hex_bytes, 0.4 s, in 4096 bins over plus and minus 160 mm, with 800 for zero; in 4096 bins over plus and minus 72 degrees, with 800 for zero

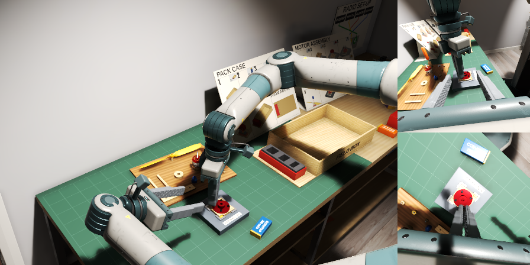R 78 780 809, 0 100 0, -34 0 -94, 6. L 7 698 724, 71 37 60, 65 0 -76, 70. Base. Camera 835, 3 56 83, 100 -5 0

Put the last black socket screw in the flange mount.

7FA80284D800800800F6380080080080080080074D800800800
